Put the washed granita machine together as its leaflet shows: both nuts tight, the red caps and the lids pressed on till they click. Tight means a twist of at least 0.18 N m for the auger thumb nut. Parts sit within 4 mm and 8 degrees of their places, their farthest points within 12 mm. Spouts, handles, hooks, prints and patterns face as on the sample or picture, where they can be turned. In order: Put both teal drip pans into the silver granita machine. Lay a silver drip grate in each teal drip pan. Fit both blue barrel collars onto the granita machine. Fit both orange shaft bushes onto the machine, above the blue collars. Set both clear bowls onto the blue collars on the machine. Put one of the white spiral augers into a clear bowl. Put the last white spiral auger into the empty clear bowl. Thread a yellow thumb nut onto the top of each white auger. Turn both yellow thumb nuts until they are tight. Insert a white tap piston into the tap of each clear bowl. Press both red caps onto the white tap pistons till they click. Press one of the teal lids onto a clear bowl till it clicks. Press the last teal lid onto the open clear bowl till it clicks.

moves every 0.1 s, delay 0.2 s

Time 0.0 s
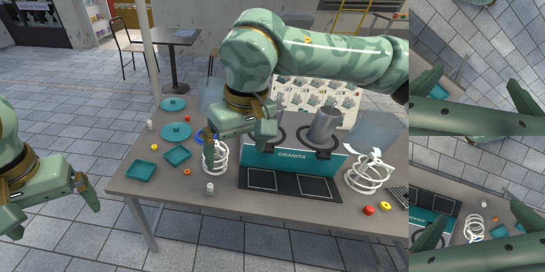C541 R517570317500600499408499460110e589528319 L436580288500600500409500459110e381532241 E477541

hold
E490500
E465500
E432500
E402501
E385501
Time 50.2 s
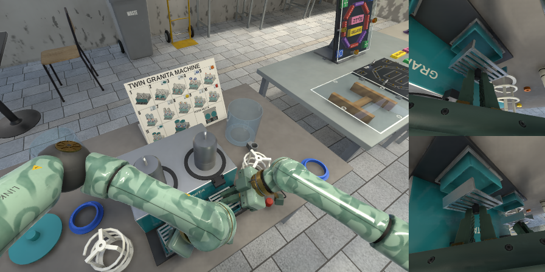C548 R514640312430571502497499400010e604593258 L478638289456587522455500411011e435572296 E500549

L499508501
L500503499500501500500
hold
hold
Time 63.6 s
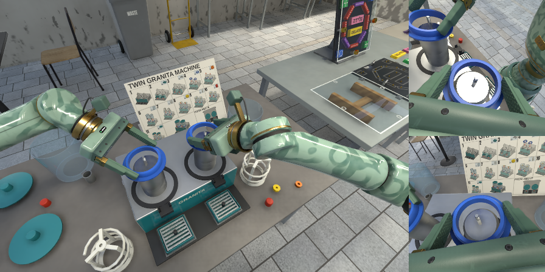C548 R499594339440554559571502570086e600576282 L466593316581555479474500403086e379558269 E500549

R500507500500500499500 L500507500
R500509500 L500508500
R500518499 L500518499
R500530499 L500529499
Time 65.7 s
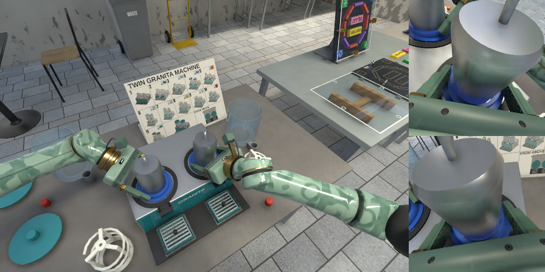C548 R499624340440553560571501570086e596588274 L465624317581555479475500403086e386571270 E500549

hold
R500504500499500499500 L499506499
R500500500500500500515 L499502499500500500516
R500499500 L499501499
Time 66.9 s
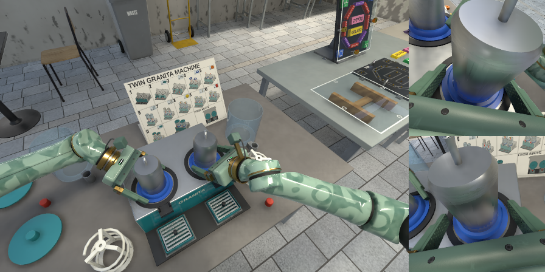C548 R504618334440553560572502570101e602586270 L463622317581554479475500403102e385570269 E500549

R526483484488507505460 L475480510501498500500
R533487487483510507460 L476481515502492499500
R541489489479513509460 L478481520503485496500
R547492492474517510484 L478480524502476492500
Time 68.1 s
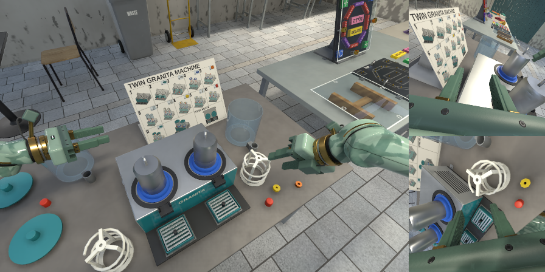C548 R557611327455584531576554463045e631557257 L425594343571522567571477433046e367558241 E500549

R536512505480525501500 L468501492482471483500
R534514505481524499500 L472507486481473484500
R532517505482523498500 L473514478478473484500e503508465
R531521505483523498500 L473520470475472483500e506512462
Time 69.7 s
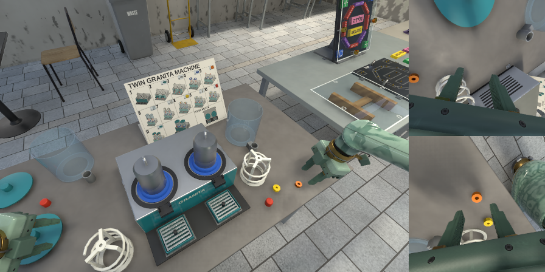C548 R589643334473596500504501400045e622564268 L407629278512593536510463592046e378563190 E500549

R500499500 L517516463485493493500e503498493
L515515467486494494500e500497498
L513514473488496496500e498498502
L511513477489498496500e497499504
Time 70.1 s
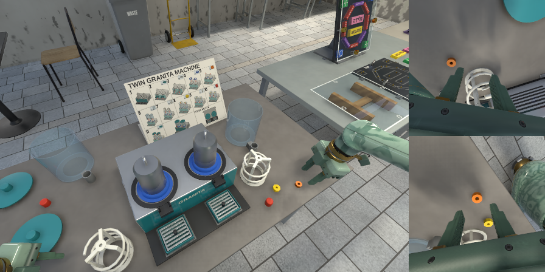C548 R589643334473596500504501400045e622564268 L414636261519597516497485599046e381563186 E500549

L510514482491499497500
L508516487493499497500
L506511493496500498500
L502504497
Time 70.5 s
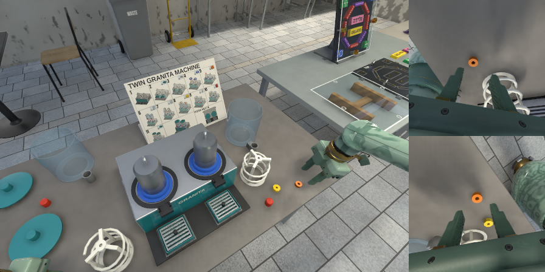C548 R589643334473596500504501400045e622564268 L419643253524597502494499600046e380564188 E500549

hold
hold
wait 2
R497510499499500500500 L504510501499500500500
R495520498 L508520503
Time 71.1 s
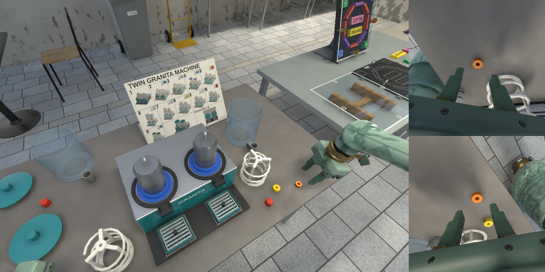C548 R589643334473596500504501400045e622564268 L419644253524597502494500600046e380564188 E500549

R494525499 L508524503
R494524500 L507523500e512519500
R496520499 L505520499
R497515499 L504515500
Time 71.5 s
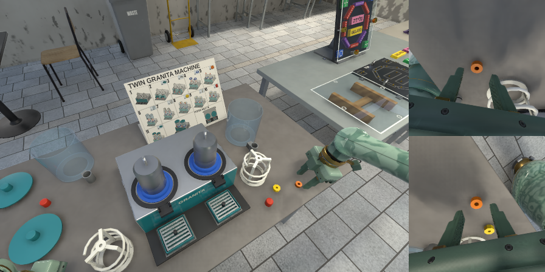C548 R586653333473596499504500400045e618570270 L422653254524597501494501600046e383572191 E500549

R497510500 L502509500
R499505500 L501505500
hold
R500500500
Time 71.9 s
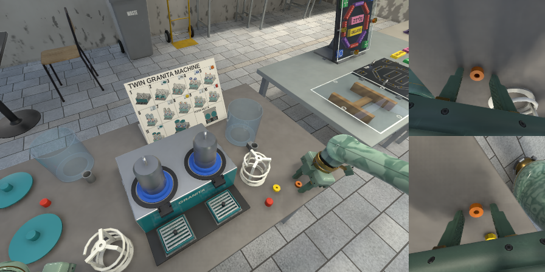C548 R585658333473596499504500400045e616572270 L423658254524597501494500600046e386575191 E500549

R500500500500501499460 L500500499500500499460
R500500500500501499460 L500500500500500499460
R500499500500500500464 L500500500500500500460
L500500500500500500479
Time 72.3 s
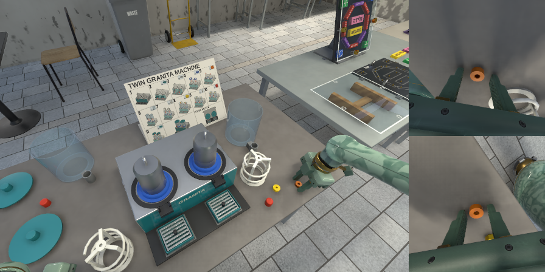C548 R585658333474597499503500400021e615572270 L423658254525597501494500600021e386575191 E500549

hold
hold
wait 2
R500489500 L500489499
R499477500 L500477500
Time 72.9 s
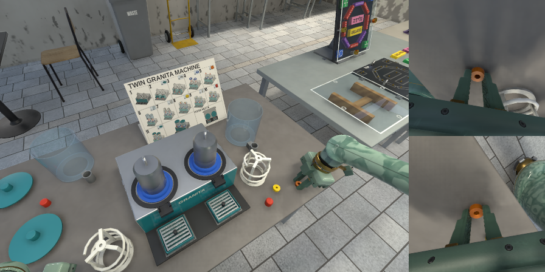C548 R585658333474597499504500400021e615572270 L423658254525597501494500600020e386575191 E500549

R496468499 L498469503500501500500e487483502
R491463499 L494464506e484479505
R484459501500499500500 L488460510500502500500e481475510
R478457501499498500500 L485458515500503500500e480474515
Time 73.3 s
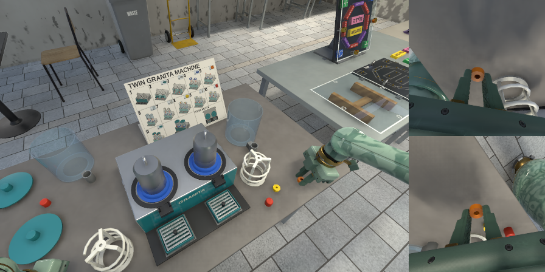C548 R583645333474597499504500400021e620566269 L422646255525597501495500600020e380568192 E500549

R473458501499497501500 L486458521500504500500
R471459501499497501500 L490459526500504500500e483484524
R468461501500497500500 L501463531499504500500e483492535
R466462501500497500500 L512466535500504499500e480485551
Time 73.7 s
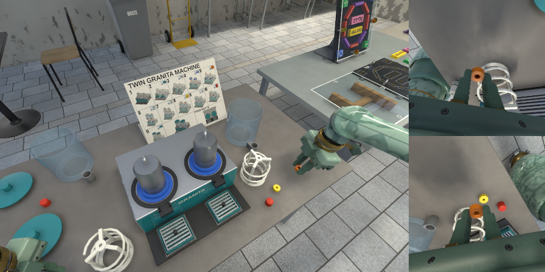C548 R571625333474597497508500400021e622560272 L417626265524597500501500600020e372558199 E500549

R463464502499497500500 L520469538500505499500e477467568
R462465502499497501500 L525472536500505499500e481443580
R462465501500497501500 L525470533501504500500e493428578
R463465500500497500500 L526466529501504499500
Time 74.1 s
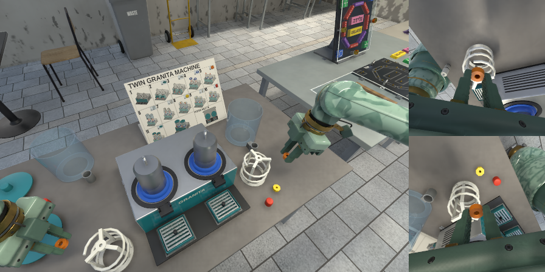C548 R557611334475597496512499401021e618555279 L424614278524597497507501600020e363543227 E500549

R465463500500497500500 L524461525500504499500
R466461501500497500500 L523458522500505499500
R466462502500497501500 L522457520501505499500
R465463502500497501500 L523458520501504499500
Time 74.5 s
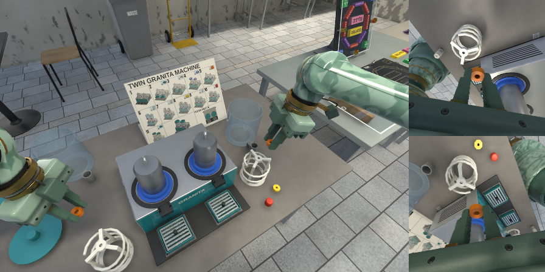C548 R542595334475597495517499401021e610548288 L434598289523597496513501599020e368519250 E500549

R462468502500497500500 L526463523500504499500
R457472503500497500500 L530468526500504499500
R454480504500497500500 L533477529500504499500
R452486504 L535484531500504499500
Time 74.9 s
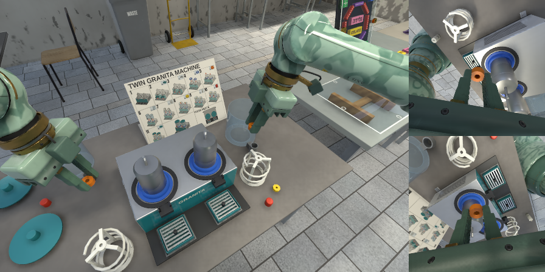C548 R525581335475597493521499402021e598540297 L446582299523597495520501598020e378503262 E500549

R455494504500498501500 L534493530500503499500
R459500504 L531500527501502499500e527502531
R467509503 L524509521e519511526
R476516502501500500500 L516516515501501500500
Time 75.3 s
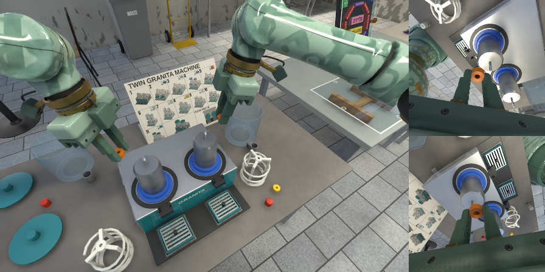C548 R506578336476597492525498403021e581537304 L460578311524597493524501597020e392498277 E500549

R487519501 L508519509
R496518500 L503518503
R501511499 L500511500
hold
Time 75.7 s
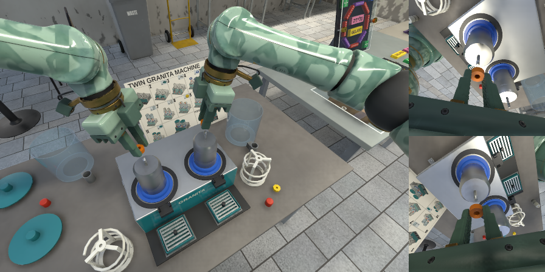C548 R499585337476597492525498403021e575541305 L465585316524597493525501597020e397502284 E500549

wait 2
R500500500
L500500499
R500502499 L500502499
R500506499 L501505498
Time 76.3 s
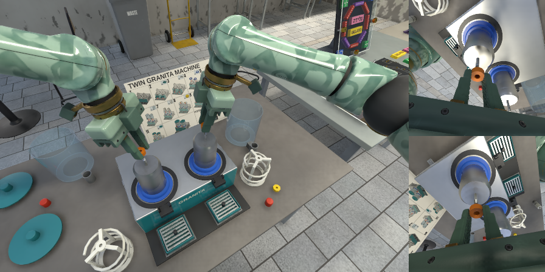C548 R499586337476597492525499403021e576542305 L465586316524597494525500597020e397502284 E500549

R501508500 L502507498499500499500
R501508500 L501507499
R500507500 L500507500500500500500
R500507499 L500507499
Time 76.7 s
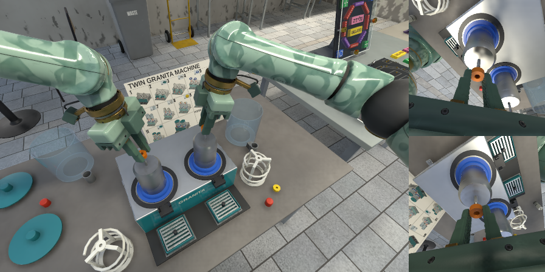C548 R499589337475597492525499403021e576544304 L465589315524597493525501597020e397504285 E500549

R500512499 L500511499
R500520500500499500500 L500521499
R500523500 L499524499
R500518500 L499520499
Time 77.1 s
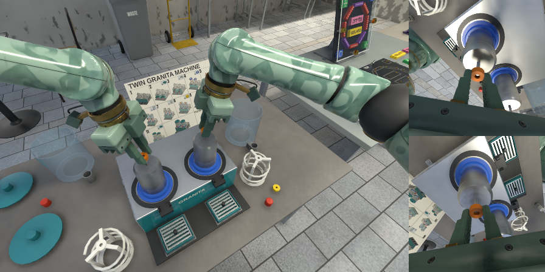C548 R499593337475597493525499403021e576547305 L465593316524597494525500597020e397506287 E500549

R500512500 L499512499
hold
hold
hold
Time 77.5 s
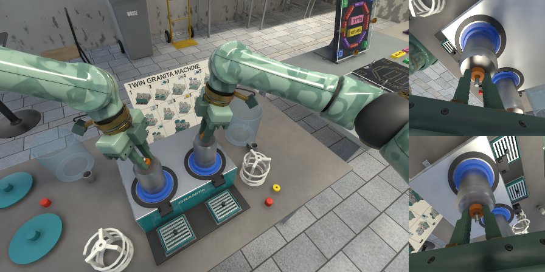C548 R499597337475597493525499403021e575549304 L465597316524597493525500597020e398508288 E500549

R500506500 L500508500
R500508500 L500511500
R500509500 L500511500
R500509500 L500510500
hold
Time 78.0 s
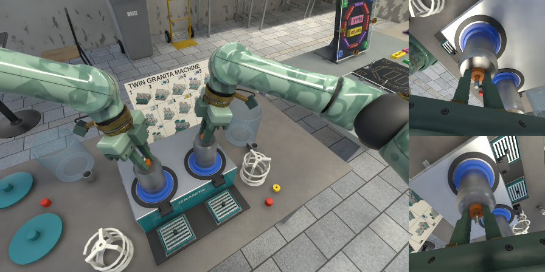C548 R499598337475597493525499403021e575550304 L465598316524597493525500597020e398508289 E500549

hold
R500504500 L500505500
R499500500500500500518 L500501500500500500519
hold
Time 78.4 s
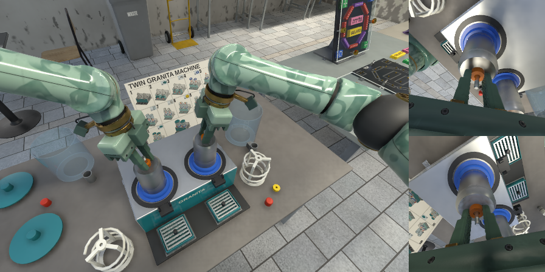C548 R499598337475597493525499403021e575550304 L465598316524597493525501597020e398508289 E500549

L500500500
L500499499
L500497499
L498488500
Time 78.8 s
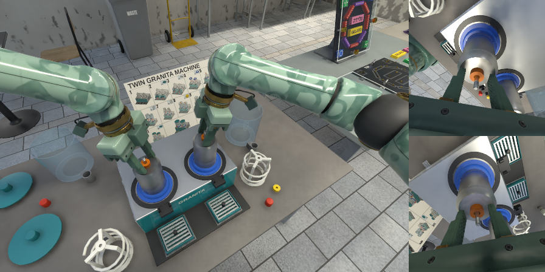C548 R499598337475597493525499403039e576550303 L465598315524597493525500597039e398508288 E500549

R501497500 L495478501
R503488500 L493472501
R505477500 L491469502500499500488
R506470501 L482471506500495500500
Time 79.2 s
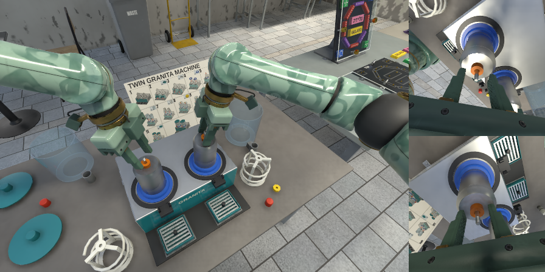C548 R500594337475597493525500403039e576548304 L463588316524597493525500597039e396504284 E500549

R508468503500502501488 L470475511500492500500
R515467507501506502500 L460483515500489501500
R522468511503510503500 L455490517500487501500
R530474516503513504500 L453494518501486500500e478510480
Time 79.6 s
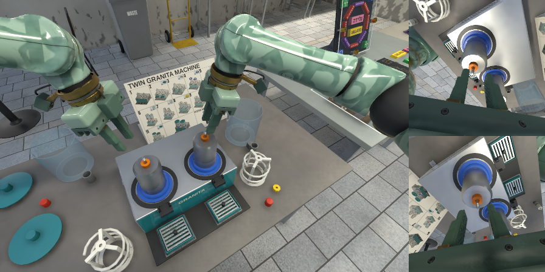C548 R504582339473596495521501402027e581541304 L452579320525597497515500599027e389501276 E500549

R534482520503515505500 L452497518501485500500e479512481
R534491522503516506500 L452502517501483500500
R533499522503516507500 L453504516501483500500
R531506522503516507500 L454507513501483500500
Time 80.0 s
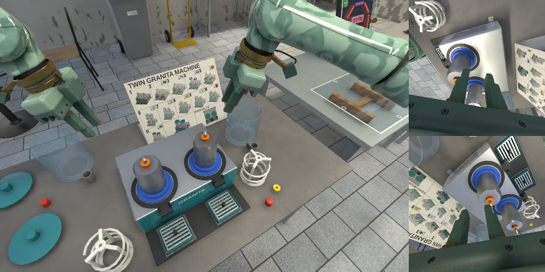C548 R517574347466594506500506400027e593538300 L432578328526597503492499600027e380505267 E500549

R529511521503515507500 L454509511501483500500
R525515521502515508500 L453512508501483499500
R523519521502515508500 L453513506501483498500
R520523521502515509500 L453516505501483498500
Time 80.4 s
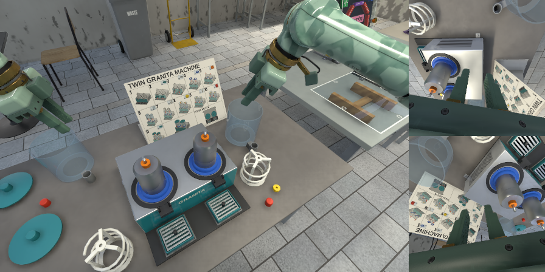C548 R529578357458589518476508403027e602544295 L411581333526596511467498594027e374511261 E500549

R518528520502515509500 L454519503501484498500
R515531521501514510500 L456522501501486498500
R512532520501513509500 L460524500500487498500
R509532519501511508500 L466526500500489498500
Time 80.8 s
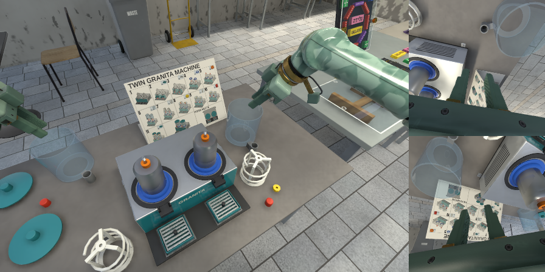C548 R537590366452583529454504411027e605553290 L392589335526595518446499584027e369518255 E500549

R504531517501509507500 L474526501501492499500
R498528515501507506500 L484526502501494499500
R493524512501505505500 L493525504500495500500
R491520509 L500523504500497500500
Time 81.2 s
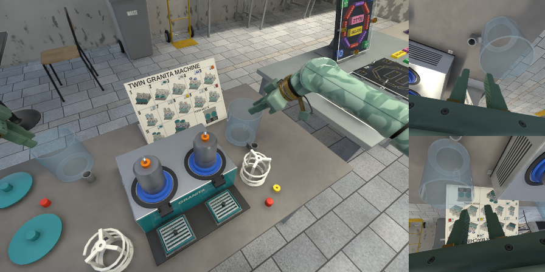C548 R539603374447577537442499419027e602561289 L380601335527594522435500576027e369523256 E500549

R491516507 L504518503
R494509504500501500500 L503510502
hold
hold
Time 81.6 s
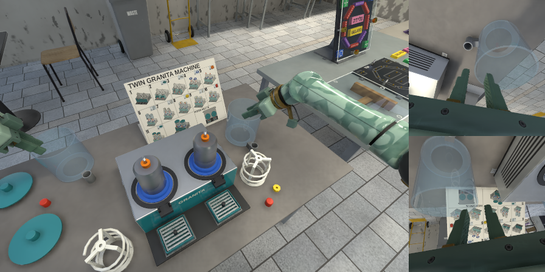C548 R536610377447576538440498420027e597565290 L381609337526594523433501574027e370525259 E500549

hold
R495508502 L504510501
R489518506 L508521503501501500500
R484526509 L510529506
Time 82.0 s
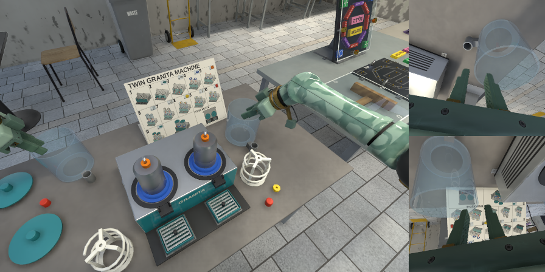C548 R535611378447576538439498420027e596565291 L381610337526594523433501574027e370525261 E500549

R483529511501499499500 L509533506
R487523509 L507527505
R491515506 L505518503
R496508503500501500500 L503508501
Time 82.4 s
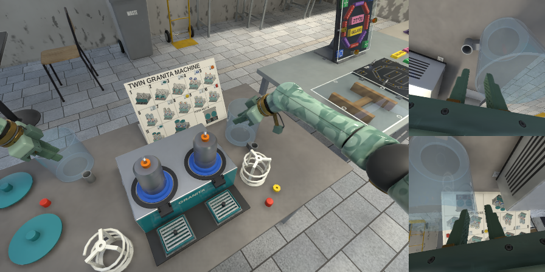C548 R529623382447576538440498420027e585569294 L386623340527594523434500575027e374530268 E500549

R498504501 L501503500
L500501500
hold
hold
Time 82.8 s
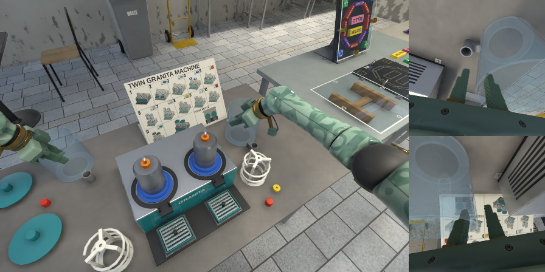C548 R527625383447576538440498420027e582570295 L386626341526594523434500575027e376529271 E500549

R500499500500500500473 L501499500500500500473
hold
hold
hold
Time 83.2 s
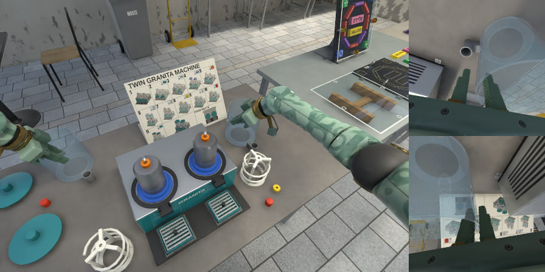C548 R527625383447576538440498420005e581570295 L386626341527594523434500575004e376529271 E500549

hold
hold
R500489500 L500489499
R501477499 L500479499e498485495
R503466497501499500500e518485501 L501476499500503500500e499484495
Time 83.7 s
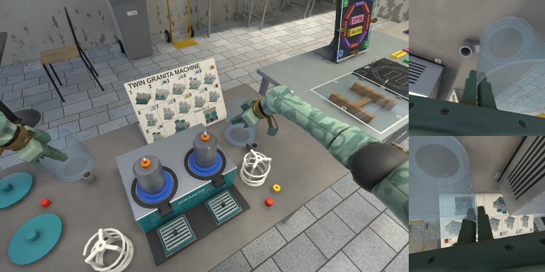C548 R527624383447576538440498420005e582569294 L386624340527594523434501575004e376528270 E500549

R506461495501498500500e521483500 L503479495500506500500
R510458490501497500500e526484497 L512486485501510501500
R513458485501497500500e530484493 L522491473501514501500
R516458480501496500500 L526488468500516500500
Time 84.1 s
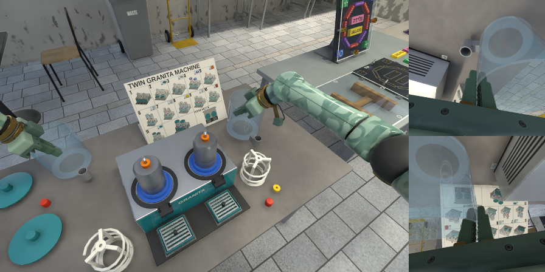C548 R530609381446576537441498419005e591563294 L388616337528594521440500580004e375522267 E500549

R517460477500496500500 L524481470500516499500
R515462477500496500500 L519476476500515500500
R512465477500496500500 L514473481500513500500
R510469479501497500500 L511474485500510500500
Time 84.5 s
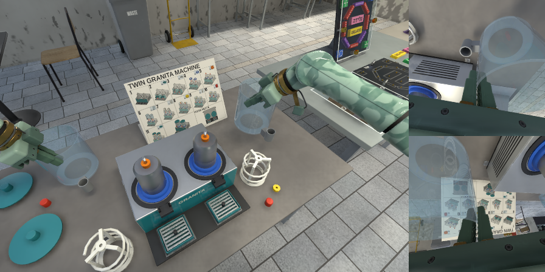C548 R536592372445576534445498416005e604557290 L398610325531594514460500592004e371518259 E500549

R508475481501498500500 L509477488500508500500
R507480484 L507480491500506500500
R506485488500499500500 L505484493500504500500
R503491493 L502491496
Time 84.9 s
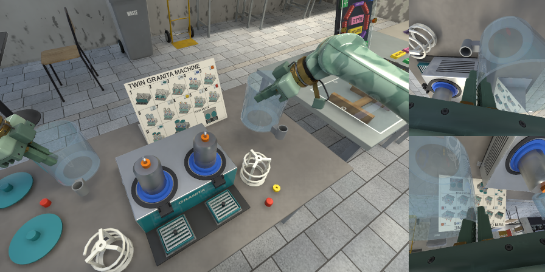C548 R540582364444576533448498415005e611552286 L402600320533594509472500596004e369514253 E500549

R501496498
hold
L500499500501500500500
hold
